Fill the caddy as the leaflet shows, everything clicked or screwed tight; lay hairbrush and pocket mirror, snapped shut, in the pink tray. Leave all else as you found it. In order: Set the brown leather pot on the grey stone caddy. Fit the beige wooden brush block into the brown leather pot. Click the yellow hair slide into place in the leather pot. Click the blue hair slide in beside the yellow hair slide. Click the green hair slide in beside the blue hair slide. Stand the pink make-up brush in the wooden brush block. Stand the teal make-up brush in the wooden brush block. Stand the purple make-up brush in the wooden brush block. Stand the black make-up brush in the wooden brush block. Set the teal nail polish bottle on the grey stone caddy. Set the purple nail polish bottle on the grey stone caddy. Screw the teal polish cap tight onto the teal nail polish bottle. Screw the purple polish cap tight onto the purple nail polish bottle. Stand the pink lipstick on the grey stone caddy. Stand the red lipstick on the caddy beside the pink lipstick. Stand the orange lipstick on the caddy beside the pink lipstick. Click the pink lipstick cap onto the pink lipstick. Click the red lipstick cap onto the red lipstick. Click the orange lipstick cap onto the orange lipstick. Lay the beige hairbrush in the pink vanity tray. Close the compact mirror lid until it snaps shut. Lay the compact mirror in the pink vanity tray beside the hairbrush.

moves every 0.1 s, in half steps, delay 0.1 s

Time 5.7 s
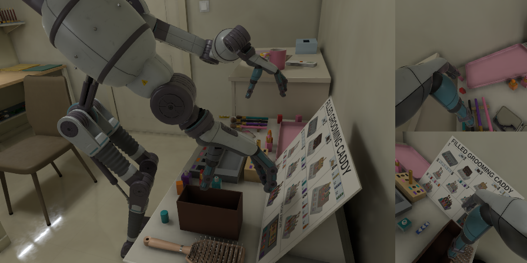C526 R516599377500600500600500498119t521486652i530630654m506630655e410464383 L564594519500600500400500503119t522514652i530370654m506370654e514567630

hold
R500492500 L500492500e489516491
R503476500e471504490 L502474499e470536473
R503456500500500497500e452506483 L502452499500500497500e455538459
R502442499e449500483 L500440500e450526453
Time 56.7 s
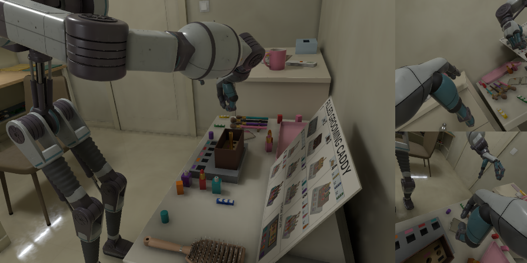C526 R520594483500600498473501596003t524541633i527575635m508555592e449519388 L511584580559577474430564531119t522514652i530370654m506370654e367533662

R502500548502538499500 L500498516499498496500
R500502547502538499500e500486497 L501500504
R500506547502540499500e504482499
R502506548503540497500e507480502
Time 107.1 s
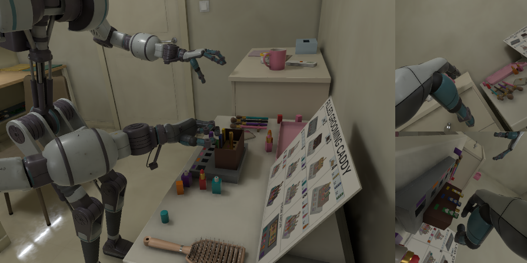C526 R509599439594503466534491593012t524535633i526580635m509556587e351586375 L512583584562574474432567529119t522514652i530370654m506370654e363538660

R498508486499496496500e470526536
R499512496m500499502e481520527
R500512500e490512519
R500514500e494510515
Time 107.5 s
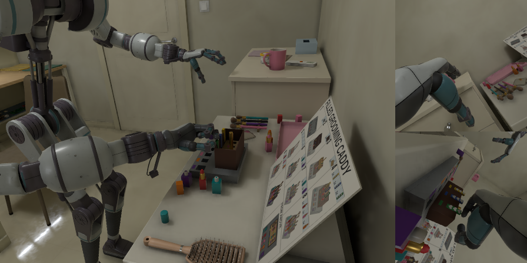C526 R509601436595500468532491594011t524536633i526580635m509555592e347589379 L512583584562574474432567529119t522514652i530370654m506370654e363538660

R500512500e496508511
R500518500
hold
hold
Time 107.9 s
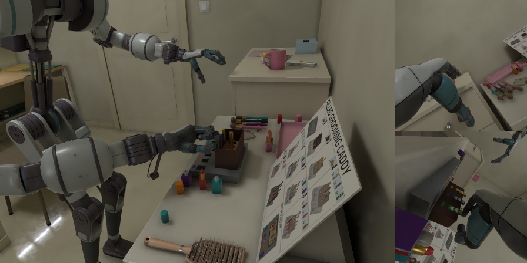C526 R509602436595500468532490594012t524536633i526582636m509554593e346591382 L511583585562574474432567529119t522514652i530370654m506370654e363538660

hold
R500498500e505490488
R497486503497500500500i501498499e511478470
R482480507i501498499e500474466
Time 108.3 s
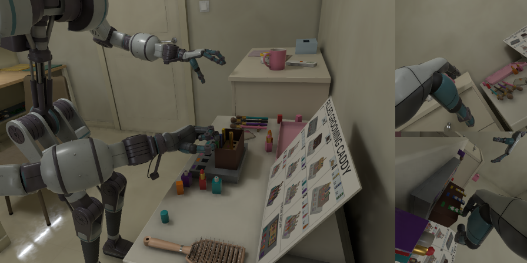C526 R509602436595500468532489594012t524536633i526582636m509554593e347590381 L511583584562574474432567529119t522514652i530370654m506370654e363538660

R463482513i500499500e482478473
R455488515
R459490514
R475494508i500501500
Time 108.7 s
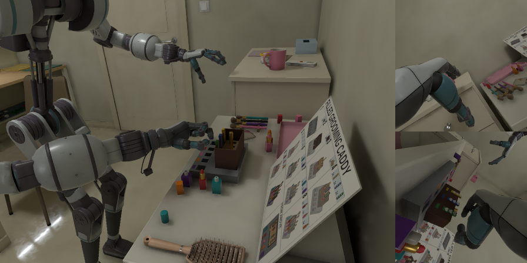C526 R503599438595500468532491594011t524535633i526580635m509554593e344586376 L512583584562574474432567529119t522514652i530370654m506370654e363538660

R490500503
hold
hold
hold
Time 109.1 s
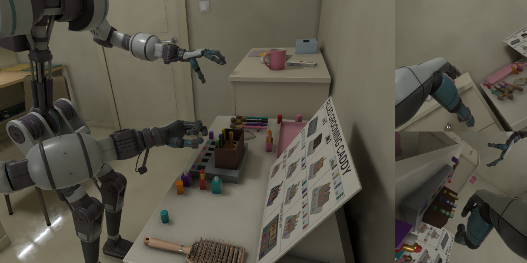C526 R500598439595500468532491594011t524536633i526581635m509554593e342585375 L512583584562574474432567529119t522514652i530370654m506370654e363538660

hold
Lm500501500
Li498500500m500518500
Li495500500m501556481
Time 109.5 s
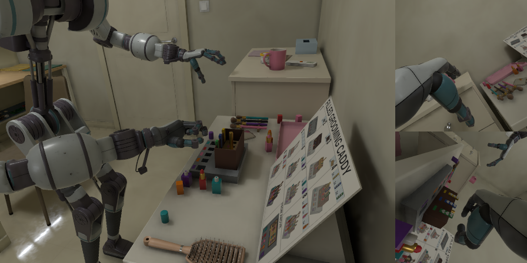C526 R500598440595499468532491594011t524536633i526581635m509554593e342585375 L512583584562574474432567529119t522514652i530370654m506371654e363538660

Li493500499m502565457
Li494500499m502548444
Lm502519461
hold
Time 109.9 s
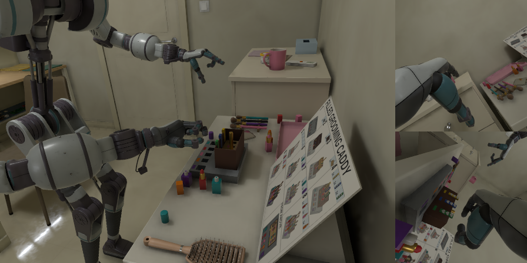C526 R500598440595499468532491594011t524536633i526581635m509554593e342585375 L512583584562574474432567529086t522514652i522371653m508443603e363538660

Lm500501495
hold
Lm500500499
Lt500499500i500505501
R495498494506502500500 L504500492498496501500t500496501i500511502
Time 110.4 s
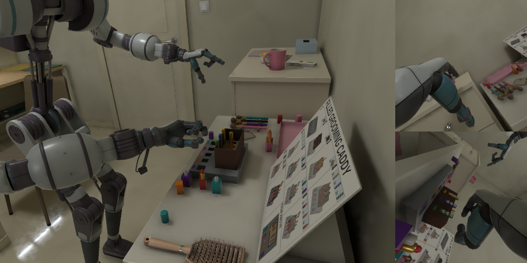C526 R500598440595499468532491594011t524536633i526581635m509554593e342585375 L512583584562574474432567529084t522513652i522372653m508445593e363538660

R486496483513504502500 L509500479495488504500t500493501i500513501
R478496471522508505500 L514500467491482505500t500491501i500512501
R473496465528510505500 L518500459490476506500t500490500i500511500
R469494461531512505500 L521498453490472506500t500490500i500510500
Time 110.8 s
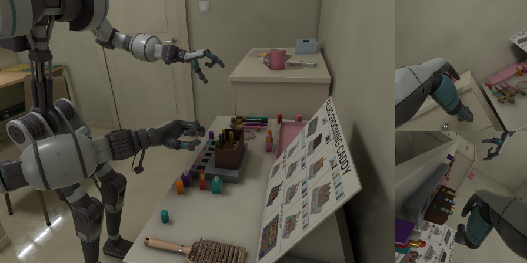C526 R497598435593506465536481591011t524536633i526581635m509554593e338585376 L514583580562575476428566520068t522504653i522387654m508445593e366540660

R467492457534512506500e453492500 L521498451490470506500t500490500i500510500
R467494455534512506500e453488498 L521500448488470508500t500490500i500510500
R467494455534512506500e455488499 L523502447488468508500t500489500i500511500
R467492455534514506500e455488499 L523500447488468508500t499489500i500511500
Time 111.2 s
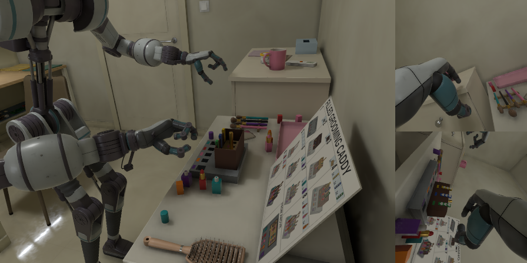C526 R489597425589520460545460580011t524536633i526581635m509554593e326583375 L519583568562576484422563495045t522490653i522403654m508445593e378555653

R467492455535514504500e455486499 L523504447489468509500t500489500i501511500
R466492453535514504500e456484498 L523506447489470509500t500489500i501511500
R466492453534514506500e458482496 L523510447488470508500t500490500i501511500
R467494455535514507500e459480495 L524516448486468509500t500490500i501511500
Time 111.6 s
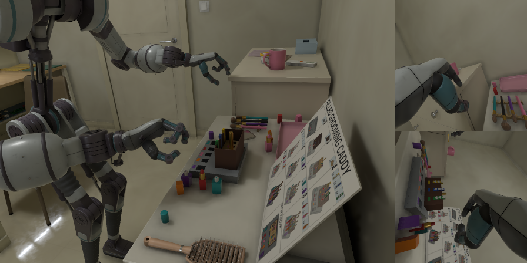C526 R482596417585533459553445565011t524536633i526581635m509554593e319580375 L523584559561579490422557475027t522478653i523415655m508446593e388568643

R468492453534512506500e461476494 L524516445486468509500t500490500i500504500
R467492452534512506500 L524520445488470508500t500490500i500504500
R466494453534514506500 L523528447489470509500t500490500i500502500
R466492453534514506500 L524530448488468508500t500496499i501507499m500500499
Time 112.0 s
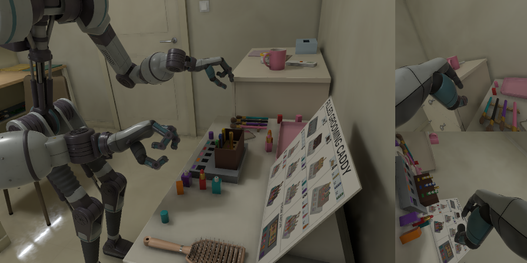C526 R475595407580547462560434545011t524536633i526581635m509554593e311575373 L528588548558581495427549453011t521465653i523423655m508446593e397588621

R467494452534514506500 L524532448488468508500t500501500i500499500m500500499
R467494452534514506500e467464483 L526536447488468508500t500499500i500499500m500501500
R467492452535512507500e469460479 L526540447488468508500t501494499i501505499m500500499
R467494452534512506500e468458480 L524544448489468509500t502481495i503518494m500500497
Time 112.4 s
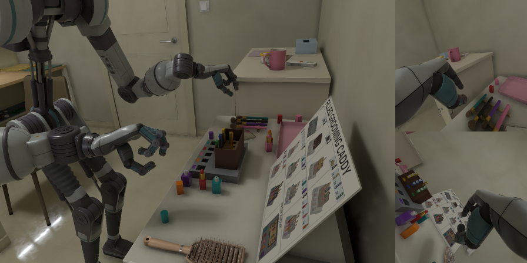C526 R467594396573561469567428519011t524536633i526581635m509554593e302566369 L533596536553585500439539431005t522461653i524426654m508446592e407604589

R468494453532512507500e469462485 L524546451489468509500t500500501i500498501m500500501
R472492458528512505500e473464486 L524542451488470508500t499505502m500500502
R473496462528512505500e476466487 L521546453488472508500
R477496467524510503500e478468490 L522540458490474506500
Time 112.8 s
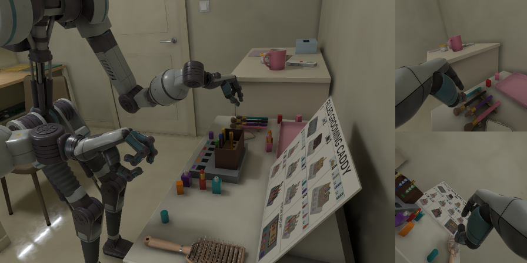C526 R461593389569569477570429500012t524536633i526581635m509554593e297560367 L537604527548588503451530418003t522459653i524425655m508446593e411607571

R480498470519508504500 L520538462492476506500
R484496475515506503500 L517532467492478506500
R486498480514506504500 L514530470494482505500
R490498488510504502500 L512524474494484502500
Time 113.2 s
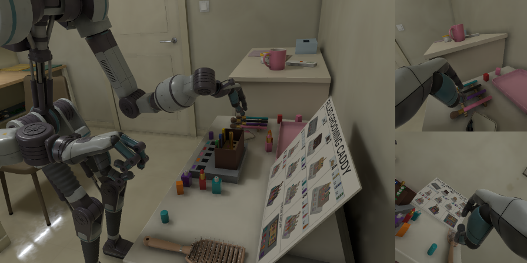C526 R457593383566573484572432487012t524536633i526581635m509554593e293554365 L541612520543590505464523409004t521460653i524424655m508446593e416607554

R495498494 L509518479494488502500e518496466
L505514488497492503500
L503506495498496501500
hold
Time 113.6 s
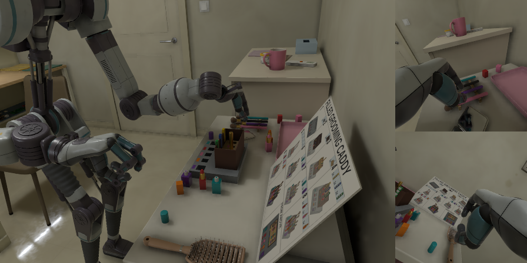C526 R456593382566574485572433484012t524536633i526581635m509554593e292552364 L543615516542591506471520406004t521460653i524424655m508446593e419607547

hold
L500520500
L501538502501500502500
L498548501
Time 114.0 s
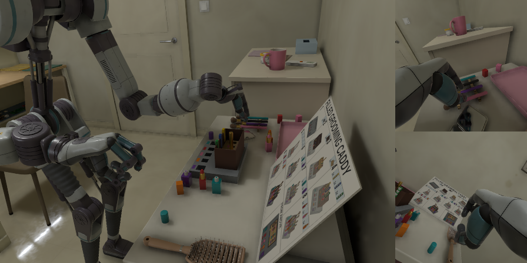C526 R456593382566574485572433484012t524536633i526581635m509554593e292552364 L543618516541591506471519406004t521460653i524424655m508446593e419607546

L498542501500498500500
L498536501
L500526500
L500514500
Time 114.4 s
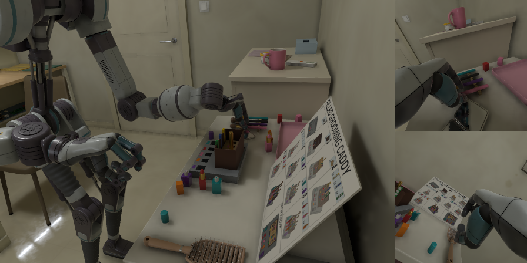C526 R456593382566574485572433484012t524536633i526581635m509554593e292552364 L543626516541591507472519406004t521460653i524424655m508446593e417607546

hold
L500506500
hold
Lt499499500i500502500
Lt499496500i500506500
Lt499499500
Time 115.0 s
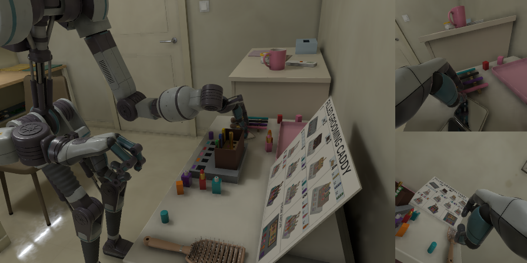C526 R456593382566574485572433484012t524536633i526581635m509554593e292552364 L543627516541591506472519406002t522458653i524424655m508446593e416608546

Lt499503501i500506500
Lt500499499i501504498m500500499
Lt500494498i501507497m500500497
Lt500490497i501508496m500501496
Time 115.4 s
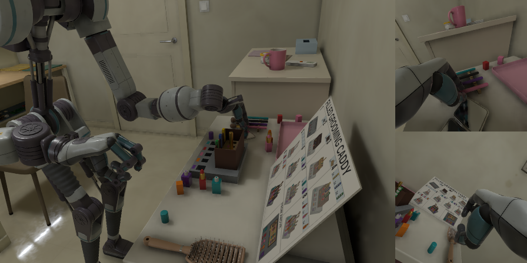C526 R456593382566574485572433484012t524536633i526581635m509554593e292552364 L543627516541591506472519406000t522457653i524429656m508446593e416608546

Lm500500496
Li501508498m500500496
Lt501493498m500500496
Lm500500496
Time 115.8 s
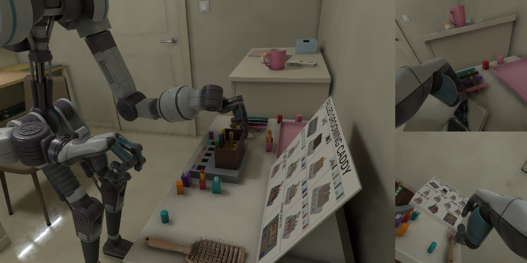C526 R456593382566574485572433484012t524536633i526581635m509554593e292552364 L543627516541591506472519406000t522455652i524429655m508446588e416608546

L500498500
L500488500t501492498m500500496e505498506
L500476500
L501470502m500500496
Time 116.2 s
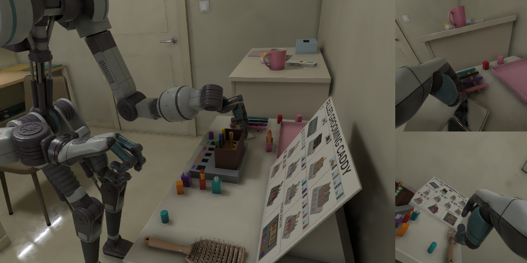C526 R456593382566574485572433484012t524536633i526581635m509554593e292552364 L542626516541591506472519406000t522455653i524429655m509446583e417608546

L500476500
L502484499m500499498
hold
hold
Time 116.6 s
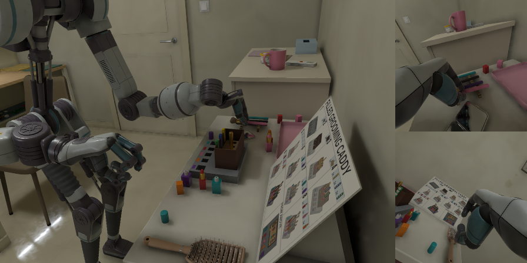C526 R456593382566574485572433484012t524536633i526581635m509554593e292552364 L543621516541591506472519406000t522455653i524429655m509445579e418607546

hold
L500480500
L499458498501502502500
L499434493505504503500e524492501
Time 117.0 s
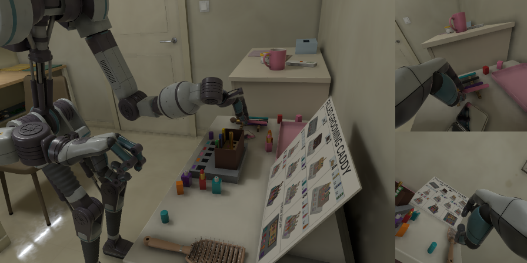C526 R456593382566574485572433484012t524536633i526581635m509554593e292552364 L543619516541591506472519406000t522455653i524429655m509445579e418607546

L497422487511508507500e535488502
L496412477519514510500e544484499
L493410470524520513500e551480499
L490414464527522514500e554478499
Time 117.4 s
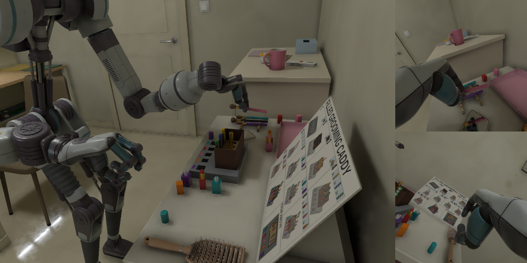C526 R456593382566574485572433484012t524536633i526581635m509554593e292552364 L542602513537592512464527411000t522455653i524429655m509445579e425605546

L490418461529522515500e556476498
L492428460529522515500
L491440458529522515500
L488454458529522515500
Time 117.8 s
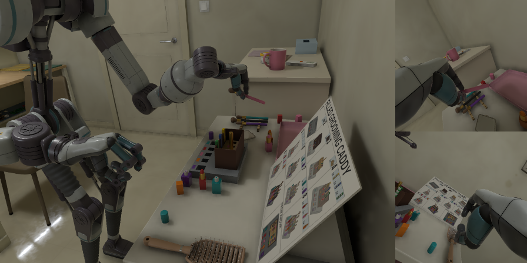C526 R456593382566574485572433484012t524536633i526581635m509554593e292552364 L539586505531592526447539425000t522455653i524429655m509445579e436600545

L487462453529522515500
L487472451527522514500
L487480451527522514500
L484488450527522516500
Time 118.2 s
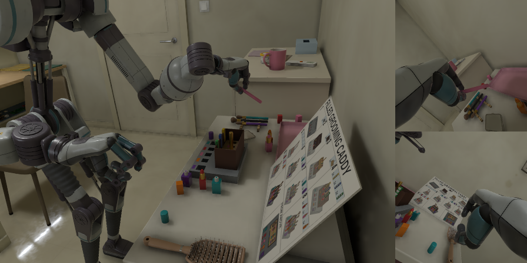C526 R456593382566574485572433484012t524536633i526581635m509554593e292552364 L536579496527588540432547443000t522455653i524429655m509445579e443596543

L484492450527522516500
L484496448527522514500e498498473
L484500448527524514500e485506463
L482502447527524514500e488502468
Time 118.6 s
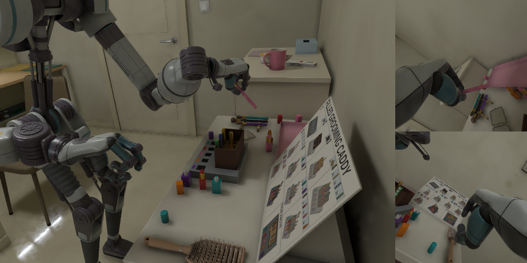C526 R456593382565574485572433484012t524536633i526581635m509554593e292552364 L533577486525581553420548465000t522455653i524429655m509445579e446594539

L483502449527522514500e503494482
L484504450527522514500
L484504450527522516500
L483504452527522516500
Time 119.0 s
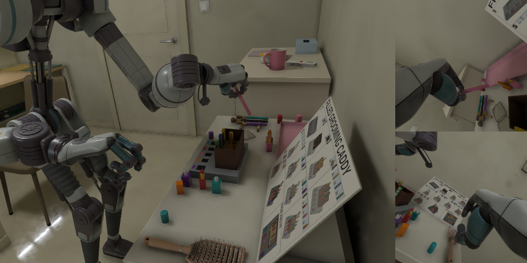C526 R456593382566574485572433484012t524536633i526581635m509554593e292552364 L530577476527571565411545488000t522455653i524429655m509445579e446593534

L483502452527522514500
L484504453527522514500
L485502455527522514500
L485504458527522516500e515490493
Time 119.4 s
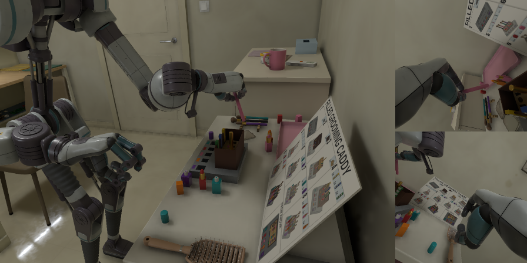C526 R456593382566574485572433484012t524536633i526581635m509554593e292552364 L526577467531560574407535510000t522455653i524429655m509445579e448591531

L485504460526522515500
L487502463526522515500
L487502466524522513500
L488504471523520512500
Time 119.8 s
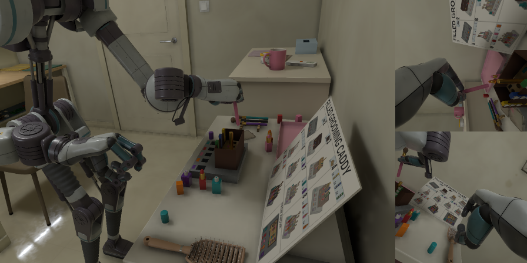C526 R456593382566574485572433484012t524536633i526581635m509554593e292552364 L524577459538548579407521531000t522455653i524429655m509445579e450589529

L489504475520518512500
L492504478519514510500
L493508482516512510500t502491497
L495520488511508507500
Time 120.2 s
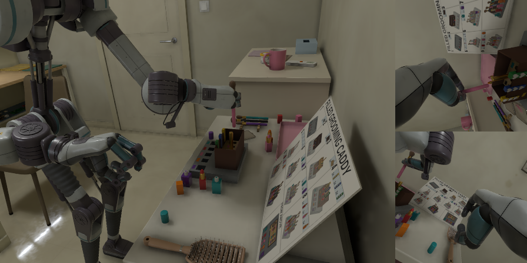C526 R456593382566574485572433484012t524536633i526581635m509554593e292552364 L522578454544539581411509544000t522455653i524429655m509445579e452588528

L496530493505506503500
L497524497
L500512500
hold
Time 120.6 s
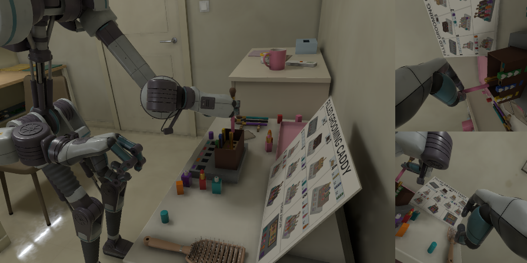C526 R456593382566574485572433484012t524536633i526581635m509554593e292552364 L521582452546537581412505548000t522455652i524429655m509445579e451589528

hold
hold
L497516500
L497532500497500500500e492506506
L497544500e491508508
